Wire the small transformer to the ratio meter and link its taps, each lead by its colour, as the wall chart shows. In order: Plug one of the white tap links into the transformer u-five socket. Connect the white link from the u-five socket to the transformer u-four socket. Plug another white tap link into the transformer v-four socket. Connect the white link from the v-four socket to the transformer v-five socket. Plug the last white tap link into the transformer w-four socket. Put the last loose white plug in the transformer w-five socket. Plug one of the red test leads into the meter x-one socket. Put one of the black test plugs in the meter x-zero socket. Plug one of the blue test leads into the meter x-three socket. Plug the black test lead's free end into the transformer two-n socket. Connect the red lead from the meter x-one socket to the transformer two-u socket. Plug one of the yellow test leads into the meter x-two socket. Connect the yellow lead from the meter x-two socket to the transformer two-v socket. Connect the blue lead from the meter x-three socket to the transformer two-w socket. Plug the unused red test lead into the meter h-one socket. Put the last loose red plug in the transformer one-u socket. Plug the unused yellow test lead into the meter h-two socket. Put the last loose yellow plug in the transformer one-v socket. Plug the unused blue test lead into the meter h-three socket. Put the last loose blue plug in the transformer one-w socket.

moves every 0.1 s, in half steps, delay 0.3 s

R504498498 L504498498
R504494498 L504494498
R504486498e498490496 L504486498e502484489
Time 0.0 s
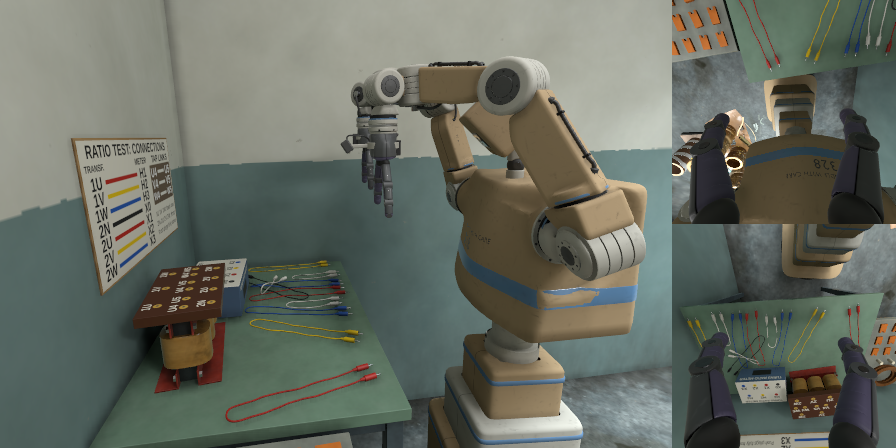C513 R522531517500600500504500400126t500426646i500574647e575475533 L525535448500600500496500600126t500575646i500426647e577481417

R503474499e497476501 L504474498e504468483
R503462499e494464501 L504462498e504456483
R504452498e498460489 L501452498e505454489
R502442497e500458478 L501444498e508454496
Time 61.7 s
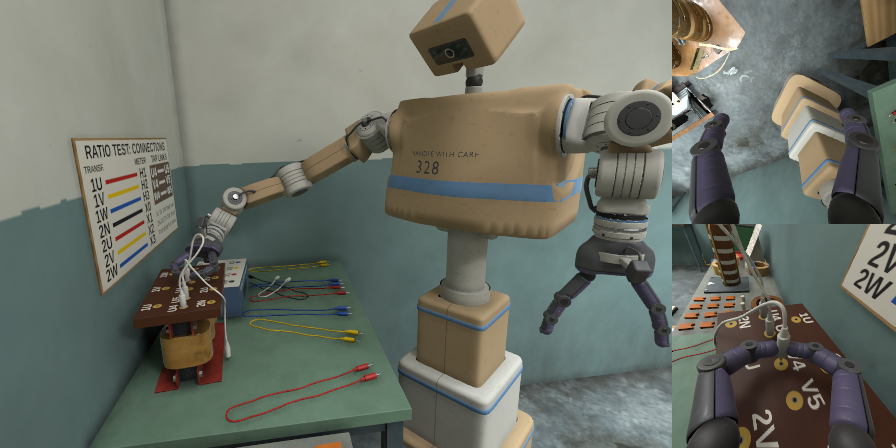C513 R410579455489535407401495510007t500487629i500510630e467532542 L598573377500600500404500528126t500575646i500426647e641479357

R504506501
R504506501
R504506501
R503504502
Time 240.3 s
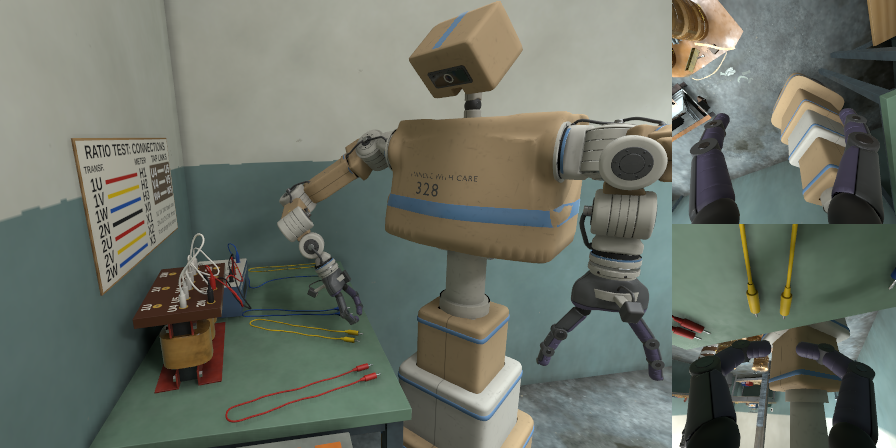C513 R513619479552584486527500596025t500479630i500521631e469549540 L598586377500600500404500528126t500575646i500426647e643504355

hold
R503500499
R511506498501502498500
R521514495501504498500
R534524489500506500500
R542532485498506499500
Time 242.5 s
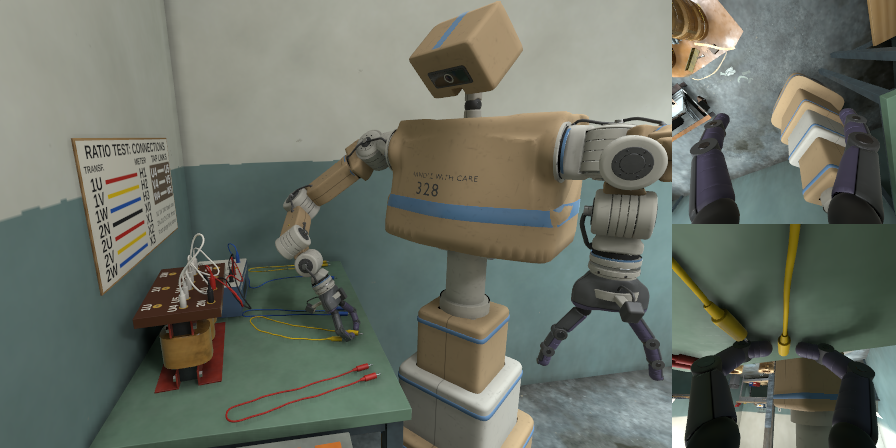C513 R510632479552583482532500595024t500480630i500520631e472552541 L598586377500600500404500528126t500575646i500426647e643504355

hold
R501500503t500499501
Rt500504501i500496501
hold
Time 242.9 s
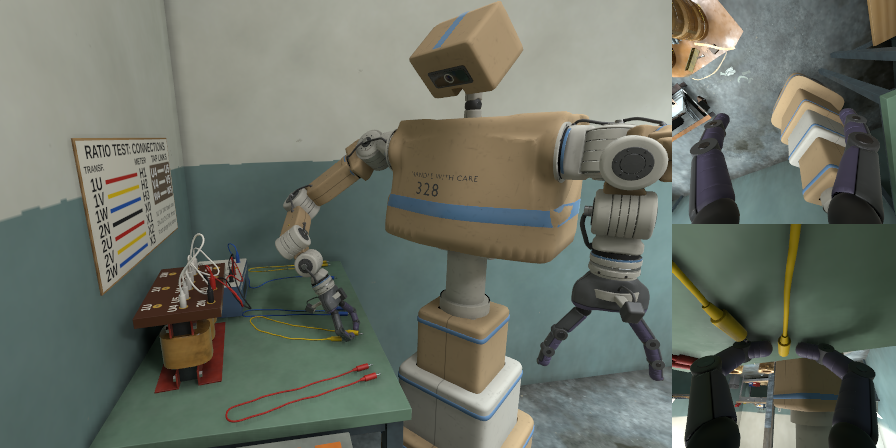C513 R510632479552583482532500595024t500480630i500520630e472552541 L598586377500600501404500528126t500575646i500426647e643504355

Rt500504500i500495500
Rt500503500i500495500
Ri500495500
Rt500503500i500495500
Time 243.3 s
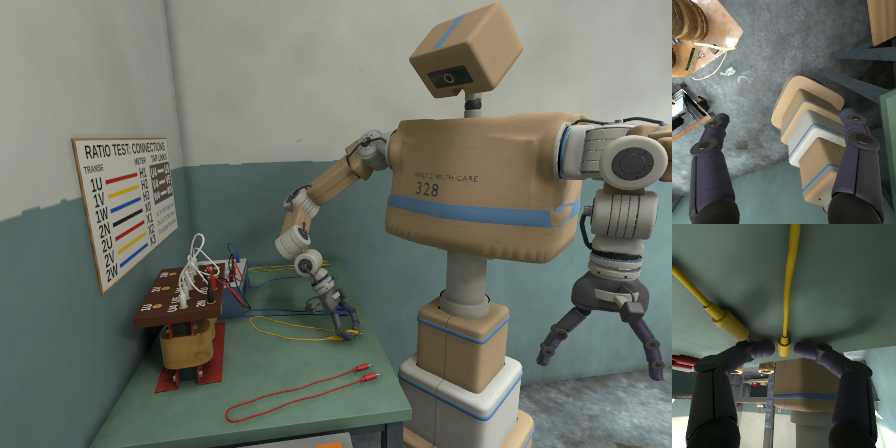C513 R510632480552584482532500595018t500483630i500517630e472552541 L598586377500600501404500528126t500575646i500426647e643504355

Ri500495500
Rt500498500i500500501
Rt500504497i500491495
Rt500511493i500482488
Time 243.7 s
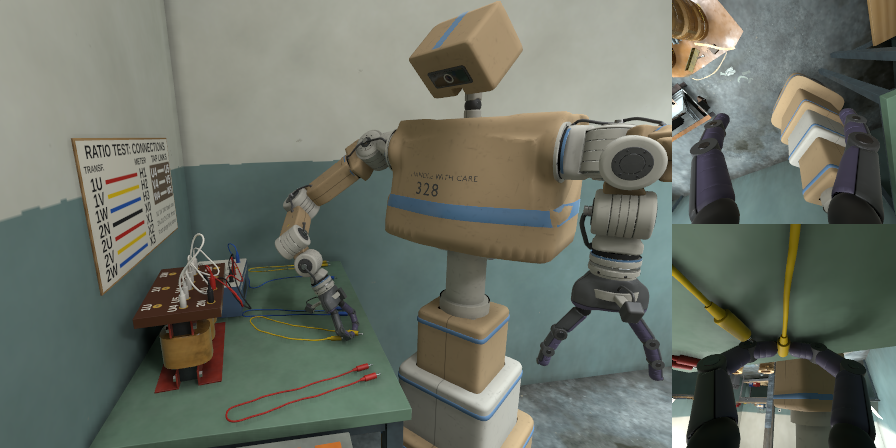C513 R510632480552584482532500595010t500486630i500512630e472552541 L598586377500600500404500528126t500575646i500426647e643504355

Rt500516489i500477482
Rt500512493i500482488
Rt500510496i500485492
Rt500507497i500489494
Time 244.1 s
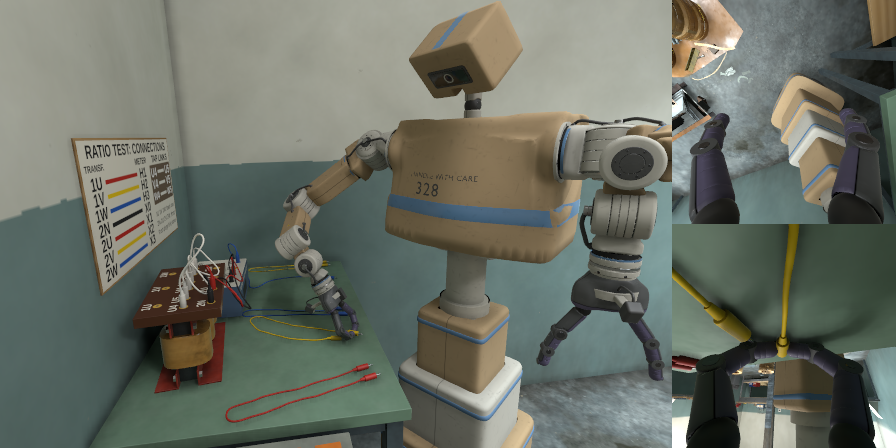C513 R510632480552584482532500595007t500486629i500510629e472552541 L598586377500600500404500528126t500575646i500426647e643504355

R502498501t500508496i500487493
Rt500510495i500485491
R502498501t500511494i500482489
R502492501t500508496i500487493
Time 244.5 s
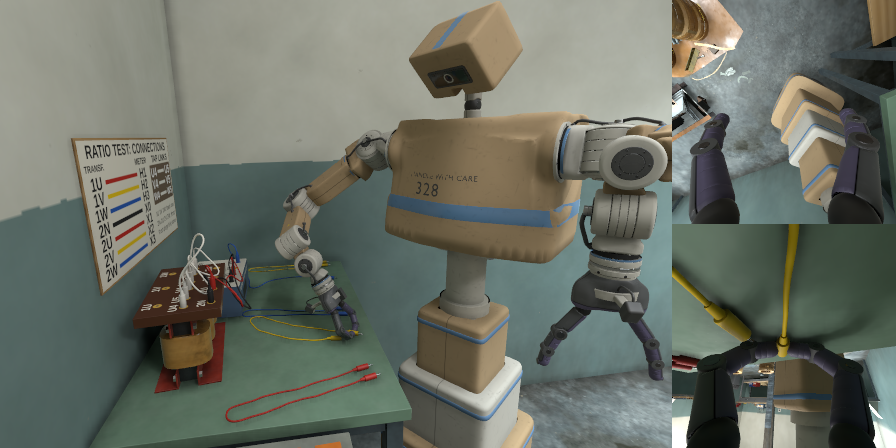C513 R510632480552584482532500595007t500487629i500510630e472552541 L598586377500600500404500528126t500575646i500426647e643504355

R502482501t500507496i500488493
R498470503499500502500
R493460507498500503500
R480450518490500508500
R462444530483500515500
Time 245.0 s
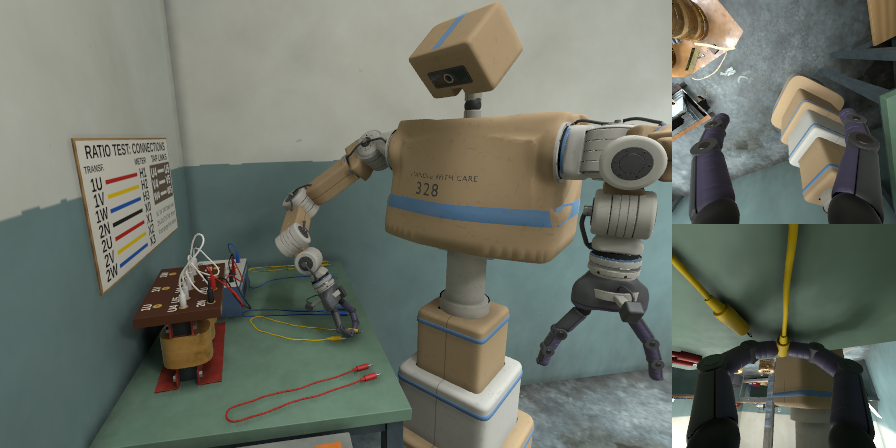C513 R510630480552584482532500595007t500487629i500510630e471552541 L598586377500600500404500528126t500575646i500426647e643504355

R441444547477500523500t500508496i500487492
R425448560474500531500t500510494i500485490
R416452566474498538500t500511493i500482488
R411452570476496542500t500513492i500480486
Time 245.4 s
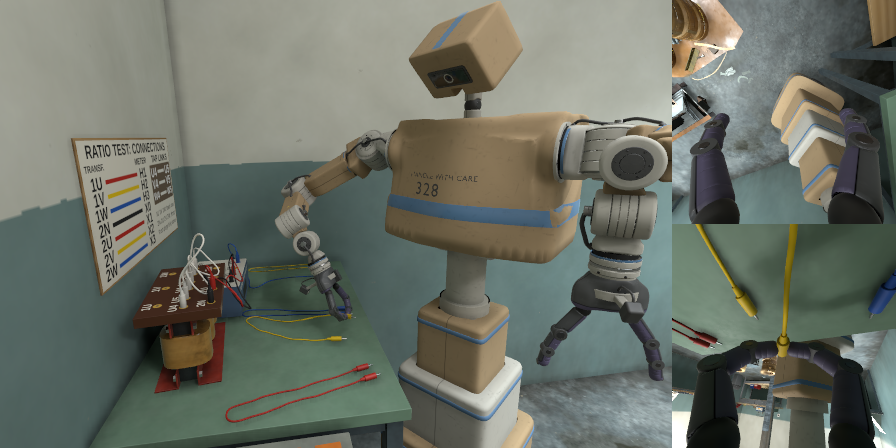C513 R504619484544586475532511594007t500487629i500510630e470544550 L598586377500600501404500528126t500575646i500426647e643504355

R408454570481496545500t500515491i500478484
R407456572486496549500t500516489i500476481
R411460570492494550500
R411458570498494552500e535412517
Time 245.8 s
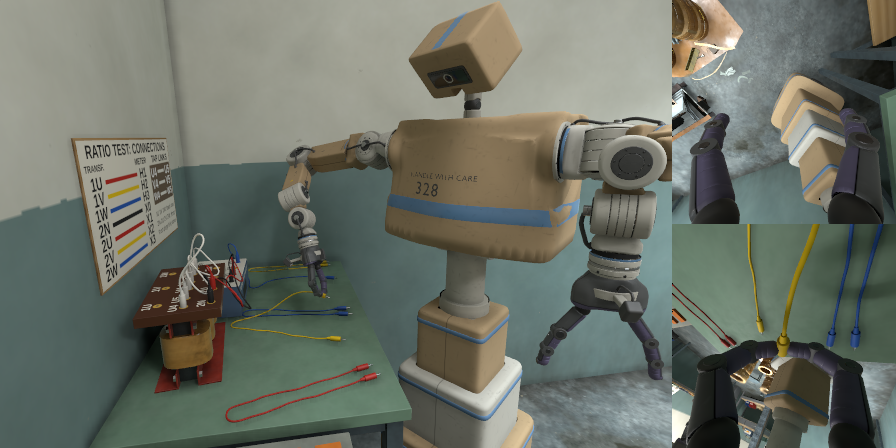C513 R485609498520590460523535591007t500487629i500510630e472520570 L598586377500600501404500528126t500575646i500426647e643504355

R414458569503496553500
R415458570505496552500
R422462568511498551500
R424462569514500553500
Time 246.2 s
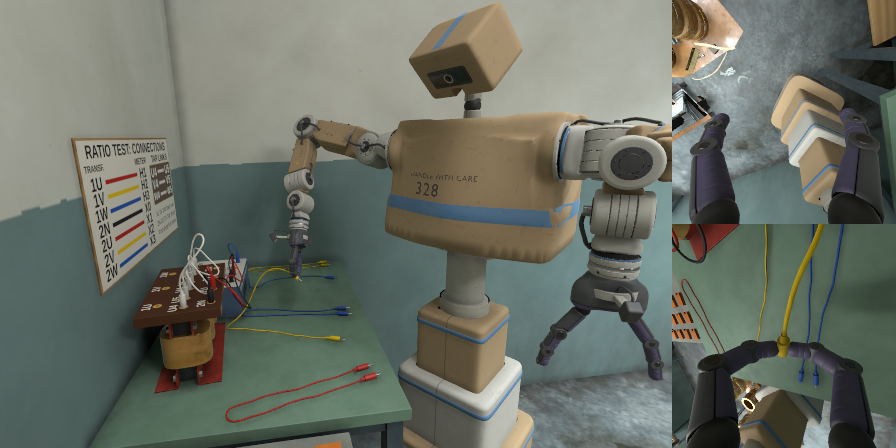C513 R464601512488589457504544590007t500487629i500511630e479495576 L598586377500600501404500528126t500575646i500426647e643504355

R432466567518502551500
R435468567521502551500
R440472563522504549500
R443474562523508547500
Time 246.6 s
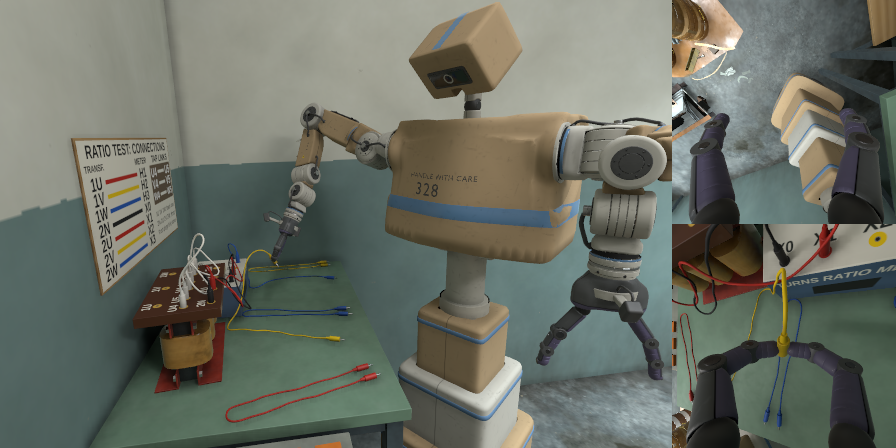C513 R446593527456582464487534593007t500487629i500511630e485485578 L598586377500600500404500528126t500575646i500426647e643504355

R447480556522508542500
R447484546520508538500
R444490529516506530500
R444498515509504518500
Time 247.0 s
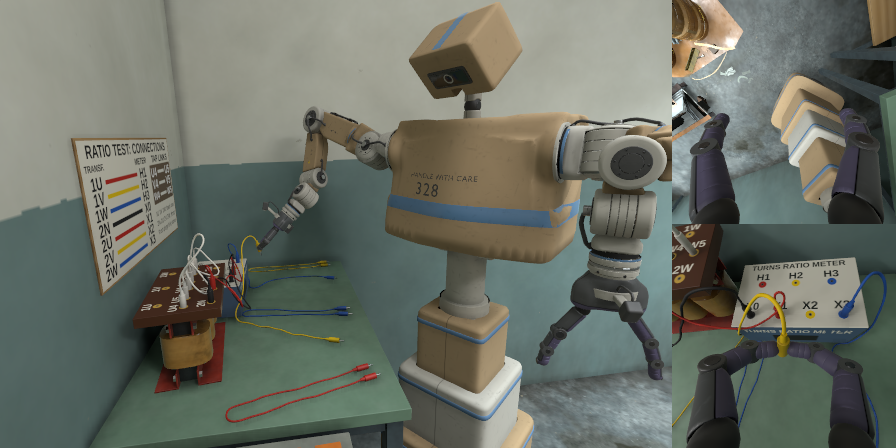C513 R432587541430568478482513598007t500487629i500510630e487487580 L598586377500600500404500528126t500575646i500426647e643504355

R446506501505502511500
R452514496
R461520493499502502500
R472524495
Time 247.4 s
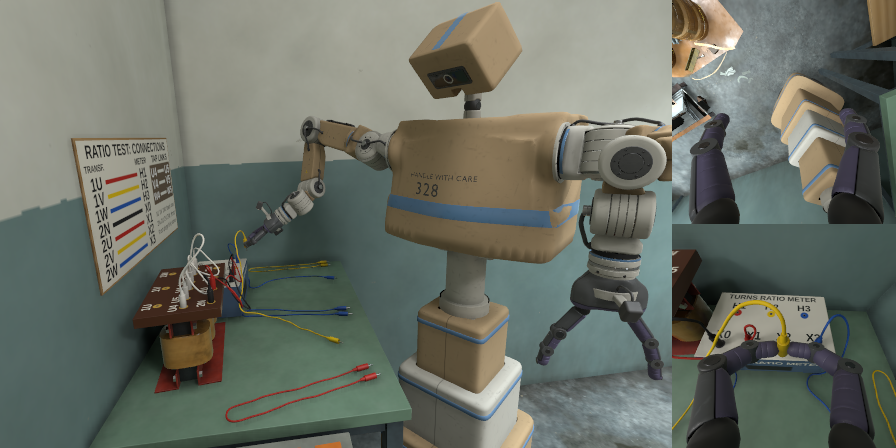C513 R420586547418555487484500599007t500487629i500510630e484495580 L598586377500600500404500528126t500575646i500426647e643504355

R481524496
R488520497t500514490i500477483
R496514499t500511493i500482488
R500506500t500507496i500487493
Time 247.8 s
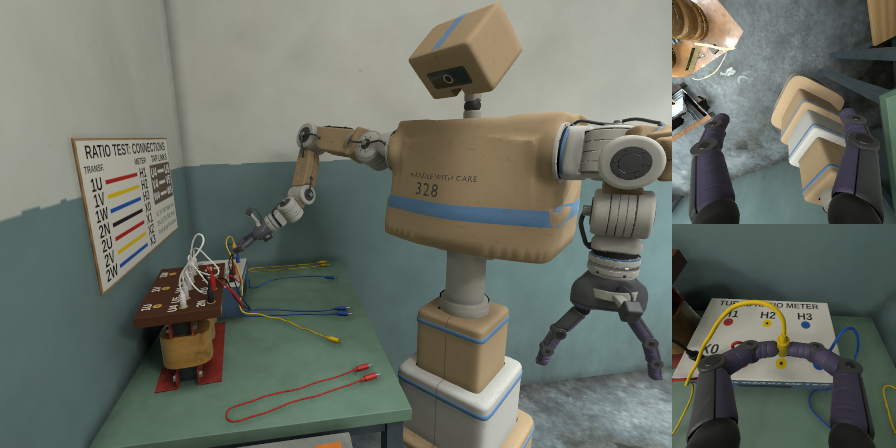C513 R411591546417555488485500599007t500487629i500511630e481501579 L598586377500600500404500528126t500575646i500426647e643504355

Ri500488493
R503498499
hold
hold
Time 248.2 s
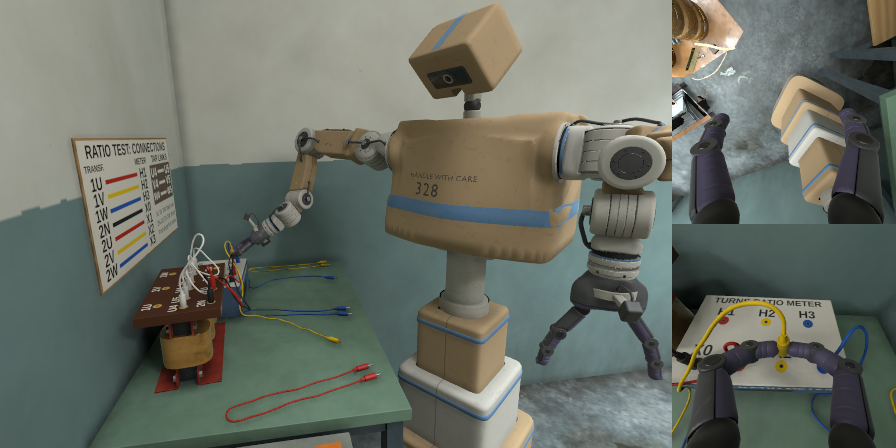C513 R410594546417555488485500599007t500487630i500510630e480505578 L598586377500600500404500528126t500575646i500426647e643504355

hold
hold
hold
R503494499
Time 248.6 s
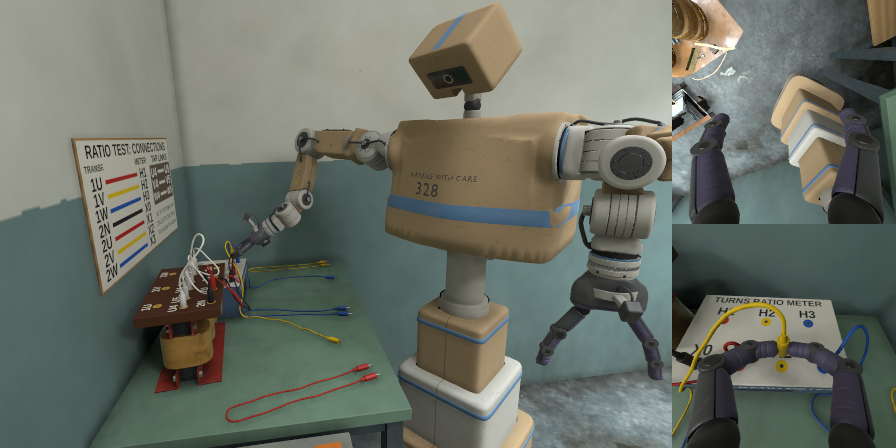C513 R410594546417555488485500599007t500487630i500510630e479505578 L598586377500600500404500528126t500575646i500426647e643504355

hold
hold
hold
R504500498
R507504500501500503500
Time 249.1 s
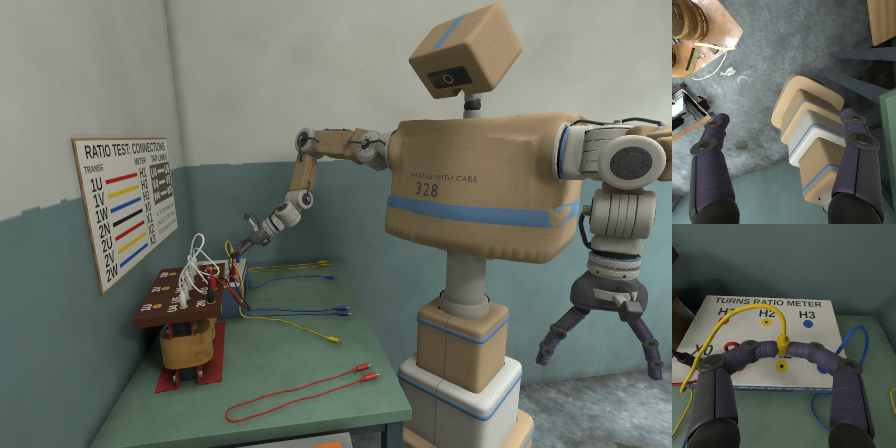C513 R410594545417555488485500599007t500487630i500510630e480505578 L598586377500600500404500528126t500575646i500426647e643504355

R509506501
R509506501502500504500
R509508501
R509508501499500504500
R506506502499500504500
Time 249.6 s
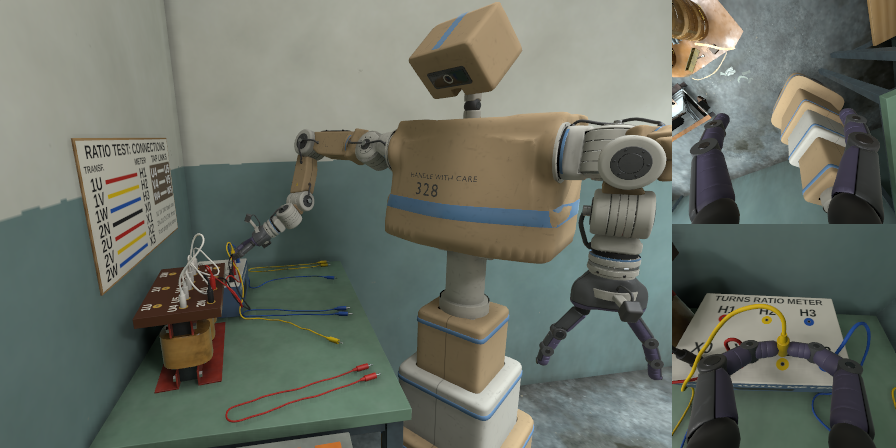C513 R411595545417554488485500599007t500487630i500510630e479506578 L598586377500600500404500528126t500575646i500426647e643504355

R504508501
R503508499
R503508499
R503508499
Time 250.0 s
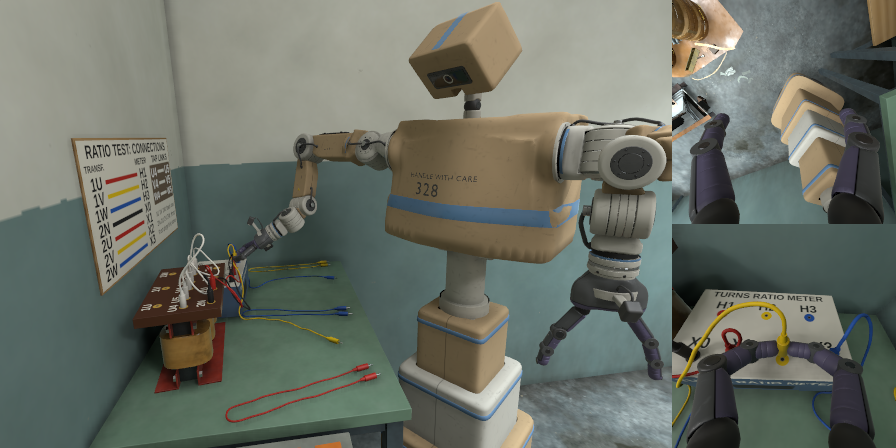C513 R412597546415552488485499599007t500487630i500510630e478509577 L598586377500600500404500528126t500575646i500426647e643504355

R503508499
R503508499
R503510499t500508495i500487492
R503510499t500510494i500484490
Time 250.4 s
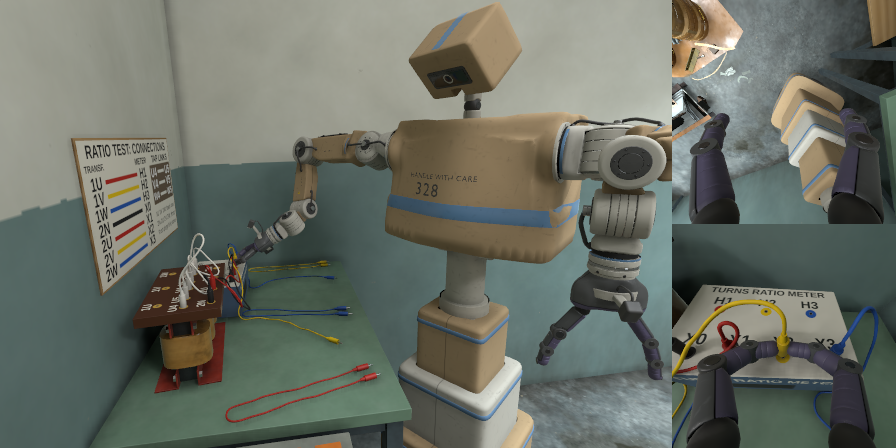C513 R412600545415551488485499599007t500487630i500511630e477512576 L598586377500600500404500528126t500575646i500426647e643504355

R503512499t500511493i500482488
R503512499t500513492i500480486
R503516499t500514490i500477483
R503516499t500516489i500475481
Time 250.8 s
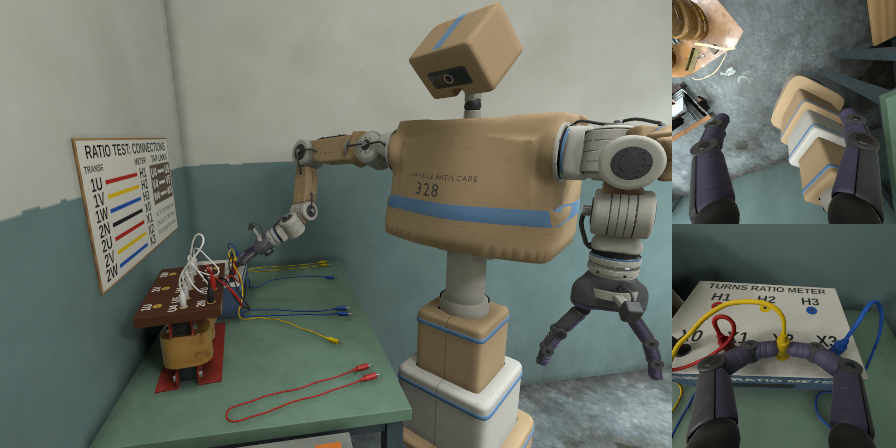C513 R412602546415551488485499599007t500487629i500511630e477514576 L598586377500600500404500528126t500575646i500426647e643504355

R503518499
R504518501
R502498501500500500500
hold
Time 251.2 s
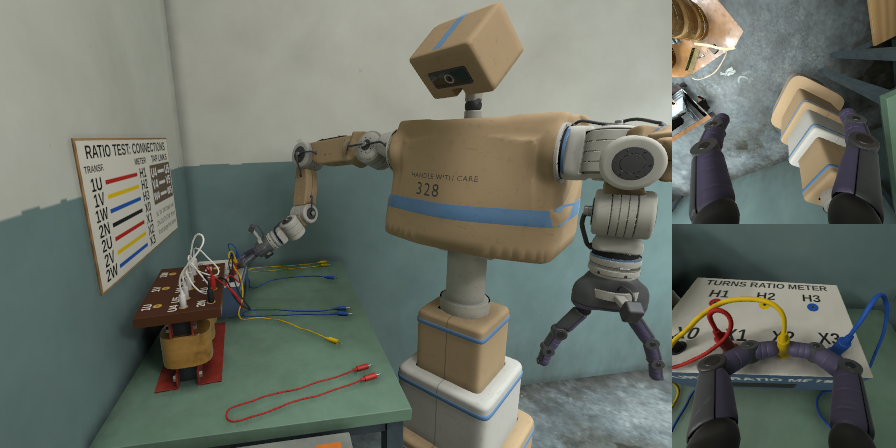C513 R411604546415551488485499599007t500487629i500511630e476516575 L598586377500600501404500528126t500575646i500426647e643504355

hold
hold
hold
Rt500514491i500477483
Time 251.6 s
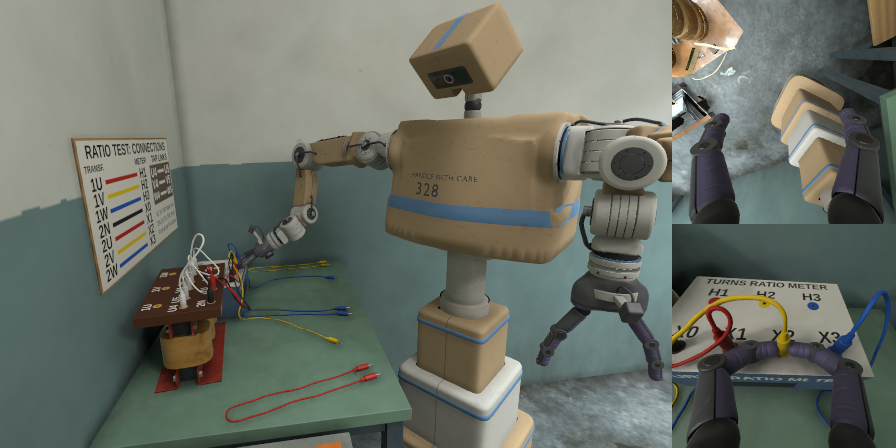C513 R412604546415551488485499599007t500487629i500511631e476516575 L598586377500600501404500528126t500575646i500426647e643504355

R500494500t500515490i500476482
Rt500516489i500475481
hold
hold
R503496499
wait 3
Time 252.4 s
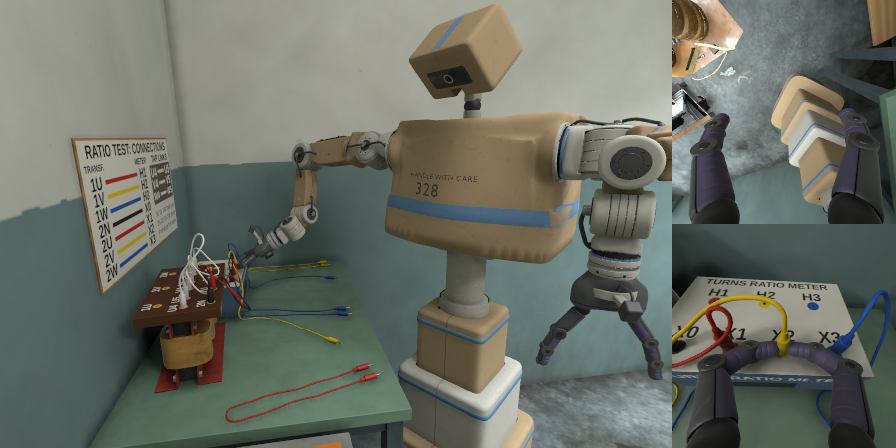C513 R412604546415551488485499599007t500487629i500511631e476516575 L598586377500600500404500528126t500575646i500426647e643504355

Rt500510494i500483490
Rt500502499i500497499
Rt500498500i500501500
Rt500496500i500504500
Rt500491501i500509500
Rt500492500i500510499
Rt500496500i500507500
Ri500503500
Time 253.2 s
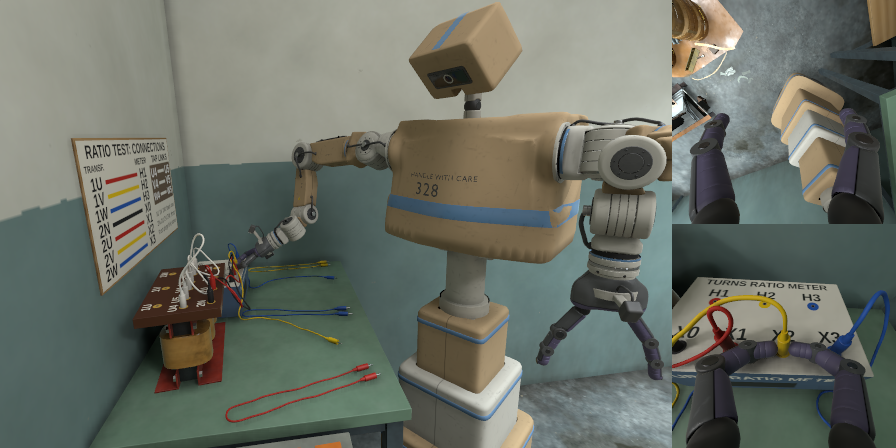C513 R412604546415551488485499599015t500483630i500515631e476516575 L598586377500600500404500528126t500575646i500426647e643504355

hold
Ri500499500
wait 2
R503494502
R506490502
R513484502
R521478505
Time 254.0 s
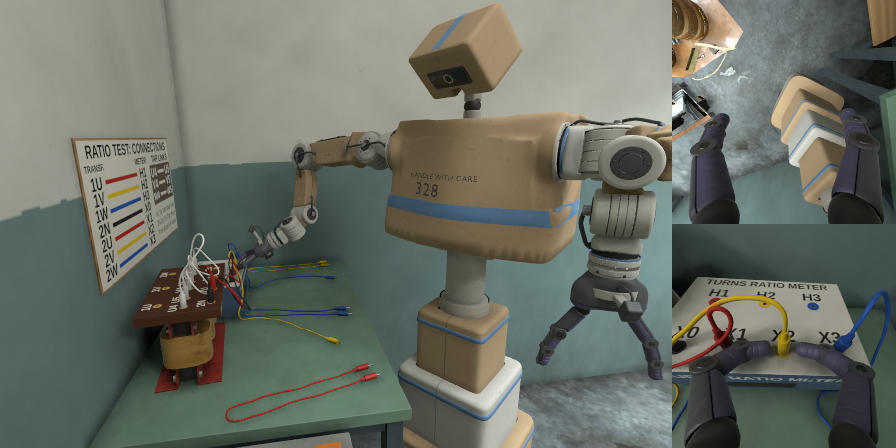C513 R412604546415551488486499599025t500479630i500520630e476516575 L598586377500600500404500528126t500575646i500426647e643504355

R525474505
R527470504500500500500e493470493 Le502500501
R528466502498500499500e484464484
R532464500498500496500e476460471
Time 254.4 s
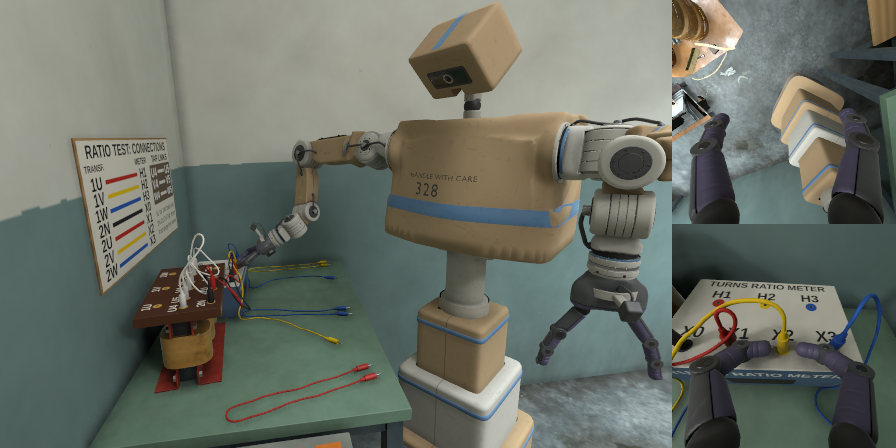C513 R414601546415551488486499599025t500479630i500520630e477514576 L598586377500600500404500528126t500575646i500426647e643504355

R538474490497498491500e479458474
R549486482492498483500e486458478
R554508471485500473500e491462482
R557532459480502462500
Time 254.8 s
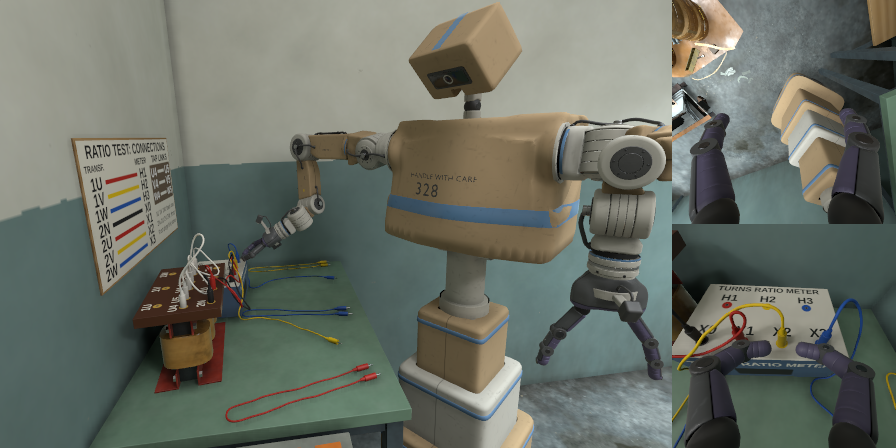C513 R419595547415552488486500599025t500479630i500520630e475506573 L598586377500600500404500528126t500575646i500426647e643504355

R557544445476502457500
R556544436476502454500
R551538429474504453500
R552530421472506452500
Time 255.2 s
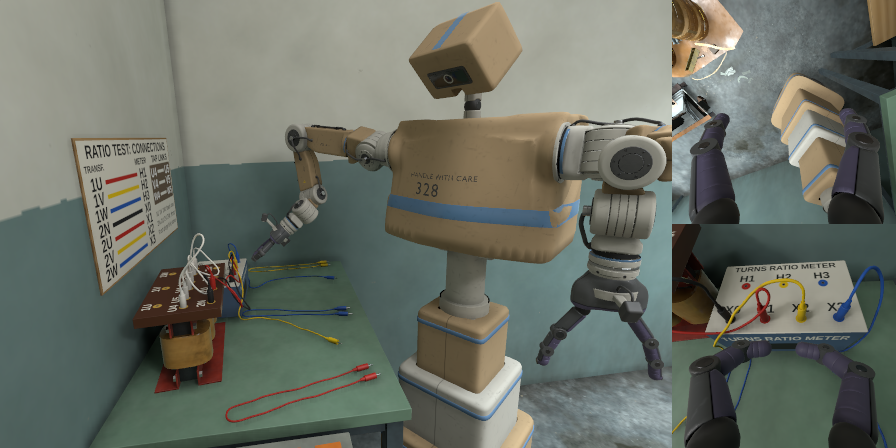C513 R430597540427566482487512598025t500479630i500520630e472499569 L598586377500600500404500528126t500575646i500426647e643504355

R552520417475506451500
R553510415476508450500
R556504415480510448500
R557500418485510448500
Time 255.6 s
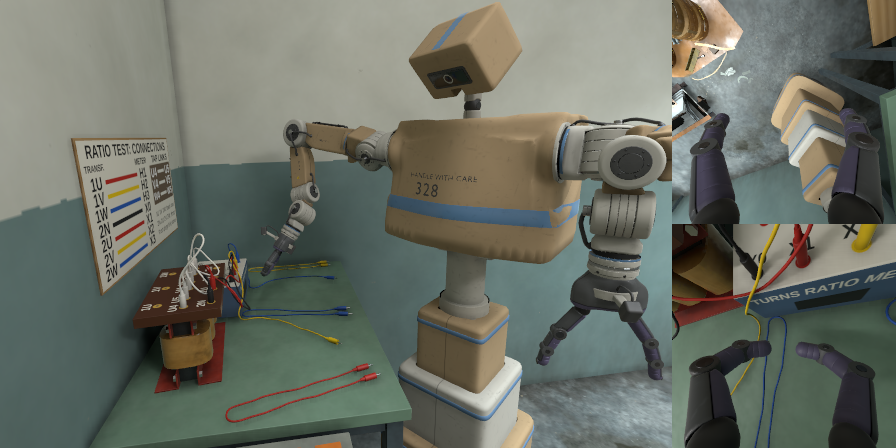C513 R441607525450581470497533594025t500479630i500520630e471497568 L598586377500600500404500528126t500575646i500426647e643504355

R559498421486510449500e497544505
R555496431490510454500e513582523
R552498439496510456500
R555498441499510456500
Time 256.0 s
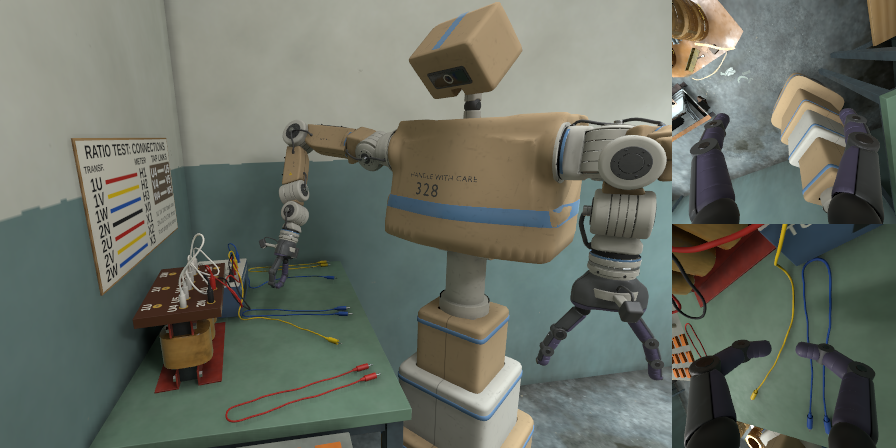C513 R454609506478589460518544588025t500479630i500520630e471501568 L598586377500600500404500528126t500575646i500426647e643504355

R565500438501510452500
R569506431506508453500
R572514433511506456500e480580416
R572524441516506460500e477554414
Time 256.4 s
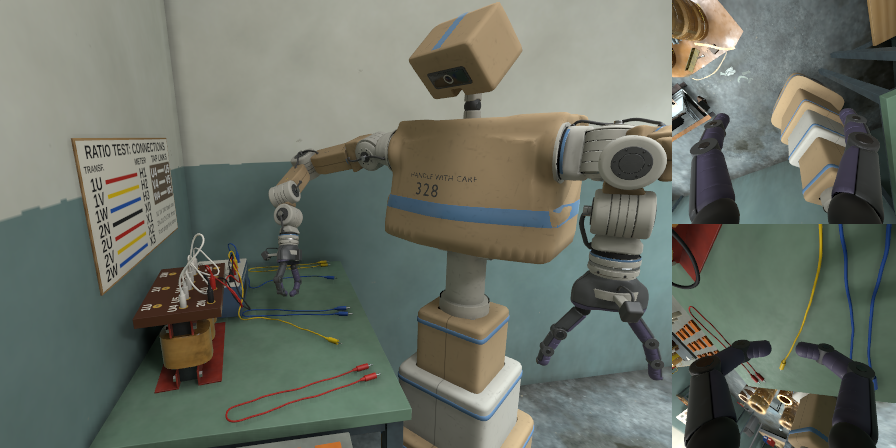C513 R466609492504590456539539583025t500479630i500520630e476527572 L598586377500600500404500528126t500575646i500426647e643504355

R566528453517506465500e479538420
R555526465514504473500e485526437
R544524475512504479500e489518449
R529516486509502487500e492510465
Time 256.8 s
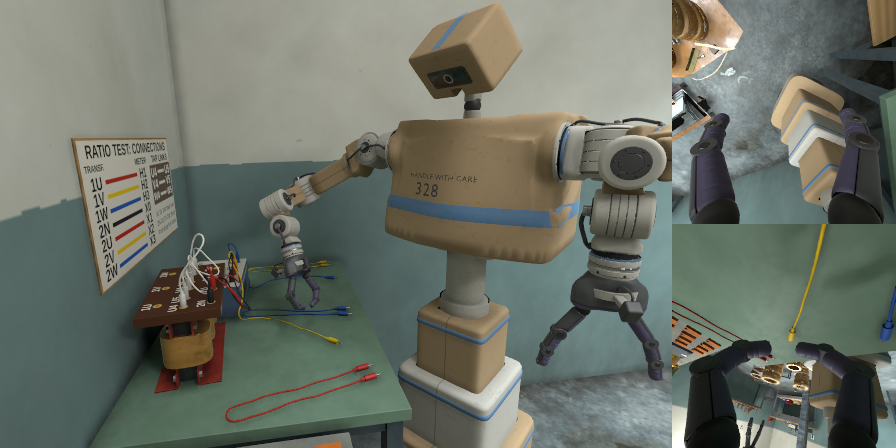C513 R481613478531587461554518582025t500479630i500520630e473545556 L598586377500600500404500528126t500575646i500426647e643504355

R517508492e495502479
R507500497501500498500e494496491
Re493494495
hold
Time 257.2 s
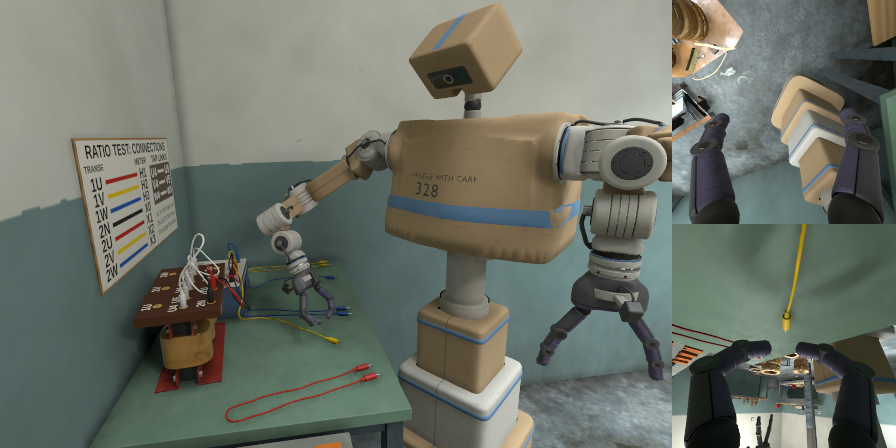C513 R491618473544584468557501582025t500479630i500520630e471549546 L598586377500600500404500528126t500575646i500426647e643504355

R501498503
hold
hold
hold
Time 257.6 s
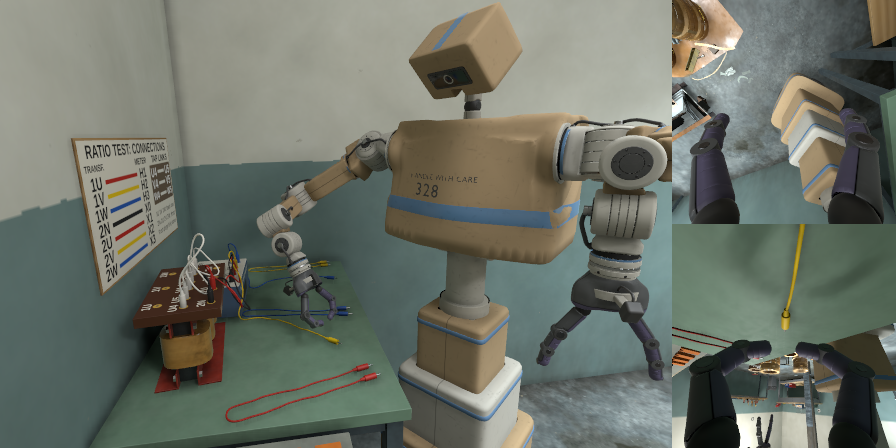C513 R492619472544584469557500582025t500479630i500520630e470548545 L598586377500600500404500528126t500575646i500426647e643504355

hold
hold
R501500503
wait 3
R506506499
R511516495
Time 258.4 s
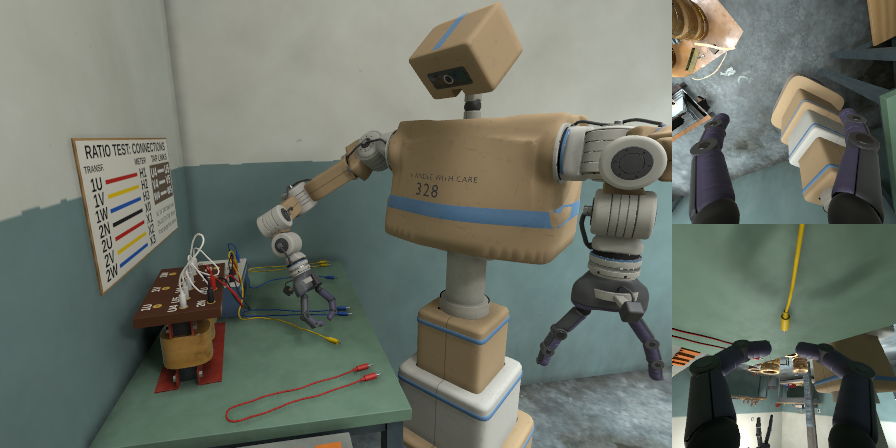C513 R491619473544584469557500582025t500479630i500520630e470548545 L598586377500600500404500528126t500575646i500426647e643504355

R517528492
R521536490
R518538491500498500500
R513530495
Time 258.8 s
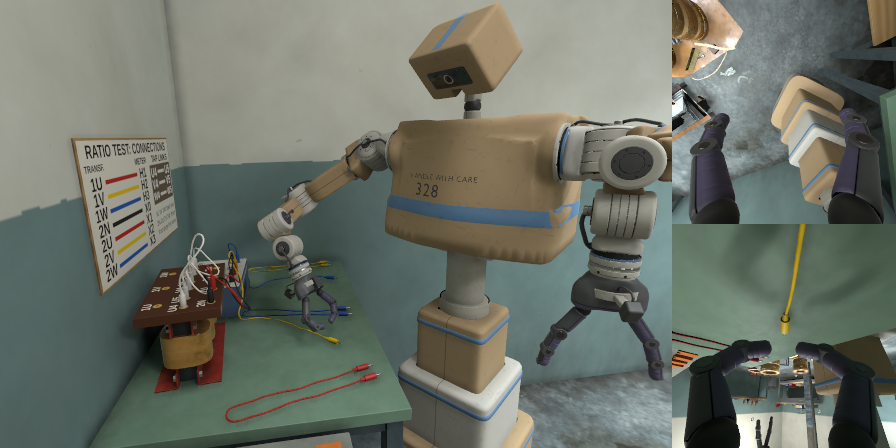C513 R493622472544584469557500582025t500479630i500520630e470549544 L598586377500600500404500528126t500575646i500426647e643504355

R508524498
R506518499
R503510499
hold
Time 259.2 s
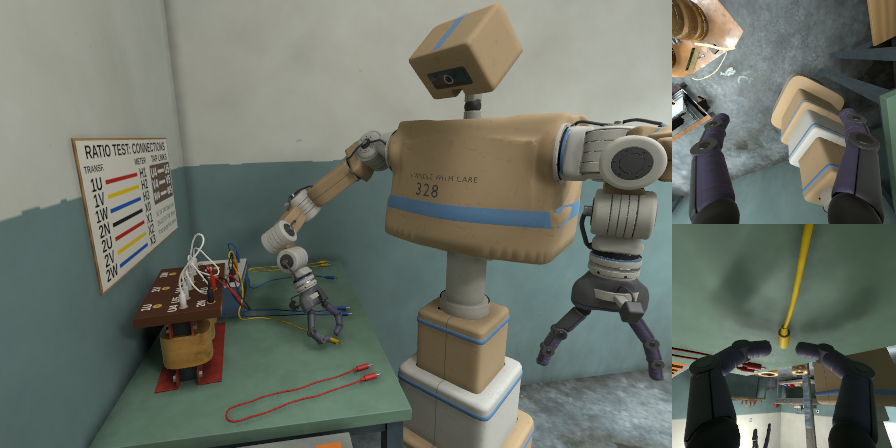C513 R496630470545584469556500583025t500479630i500520630e473554541 L598586377500600500404500528126t500575646i500426647e643504355

R502500501
hold
hold
Rt500504500i500496500
hold
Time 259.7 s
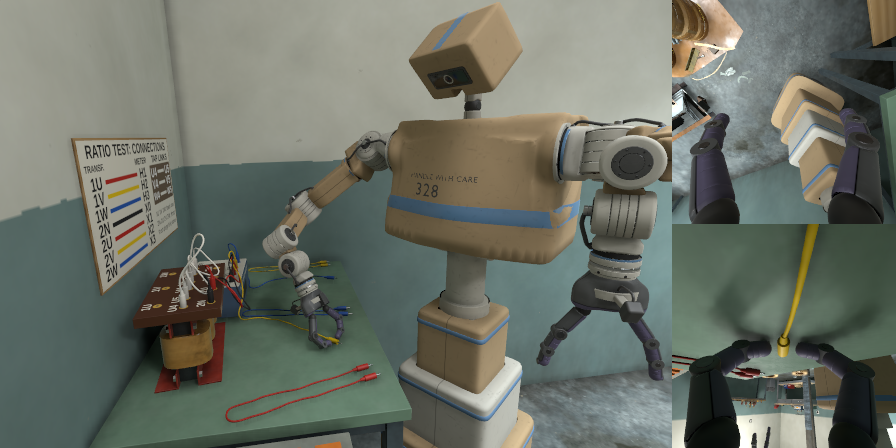C513 R496632470545584469557500582025t500479630i500520630e473555541 L598586377500600500404500528126t500575646i500426647e643504355

Rt500504501i500496501
Rt500503501i500496501
Ri500496501
Rt500498500i500495500
Ri500495500
Ri500495500
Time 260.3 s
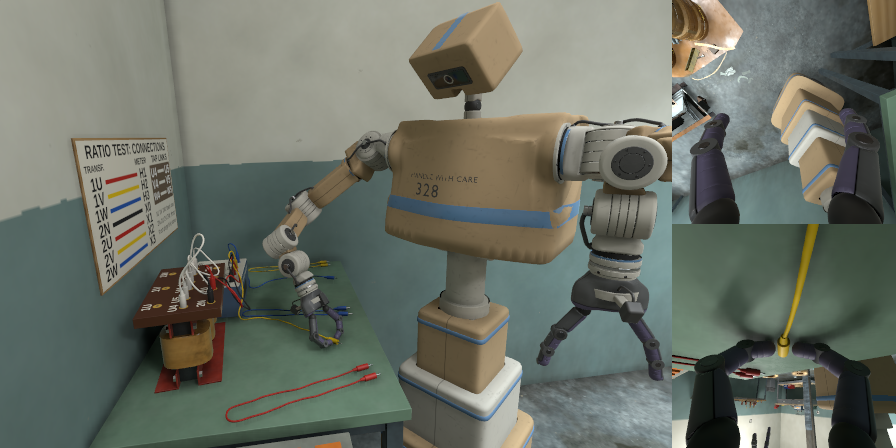C513 R496632470545584469557500582016t500483630i500516630e473555541 L598586377500600500404500528126t500575646i500426647e643504355

Ri500495500
Ri500495500
Rt500504499i500496497
Rt500511495i500487491
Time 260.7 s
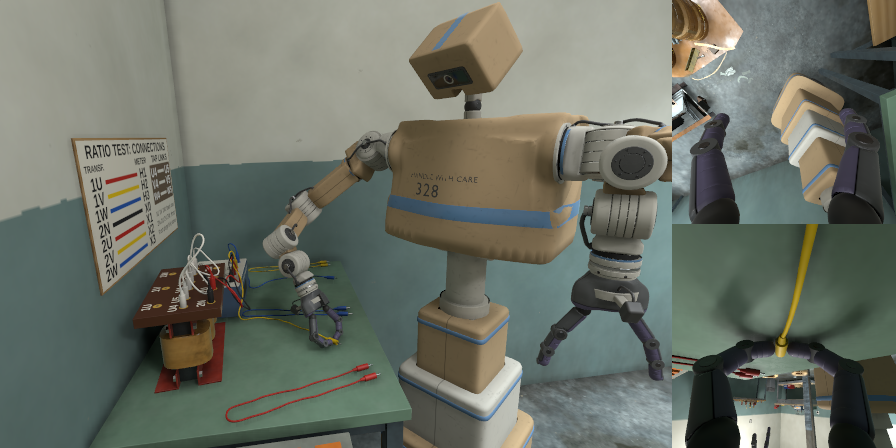C513 R496632470545584469557500582011t500482629i500510630e473555541 L598586377500600500404500528126t500575646i500426647e643504355

Rt500517490i500479483
Rt500513493i500483488
Rt500509495i500488492
Rt500507497i500490494
